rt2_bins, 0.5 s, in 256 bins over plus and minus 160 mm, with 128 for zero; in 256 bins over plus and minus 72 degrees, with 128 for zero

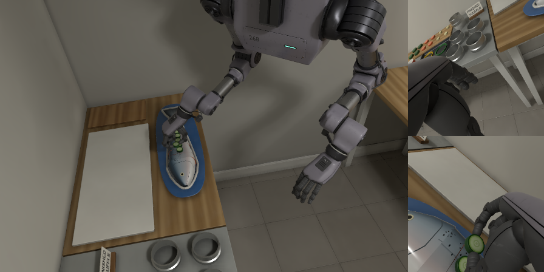R 275 -309 101, 6 5 -100, 84 -54 3, 13, tips 15 26 108, 22 63 109, 5 44 68, -12 41 61, -27 38 56. L 219 235 149, 0 0 -100, -90 43 0, 96, tips 15 12 123, 26 -105 124, 5 -106 125, -16 -106 122, -40 -102 103. Base. Camera 933 401 1027, -56 -47 -68, -59 81 -8

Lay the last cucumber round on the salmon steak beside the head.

0 133 141 128 128 127 138 226 128 128 128 128 128 128 128 128 128 128 128 128 128 128 128 128 128 128 128 128 128 0 128 128 128 128 128 128 128 128 128 128 128 128 128 128 128 128 128 128
